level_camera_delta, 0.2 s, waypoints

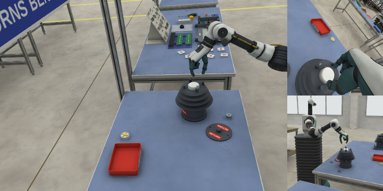R 193 660 1134, 0 100 -1, -96 0 -29, 21, tips 15 21 125, 16 73 125, 6 43 74, -10 40 66, -21 39 60. Base. Camera 923, -7 56 83, 99 12 0

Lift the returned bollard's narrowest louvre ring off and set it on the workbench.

R496520507501504500499t500500500i500500500m500500500r500500500l499500500 B500500500
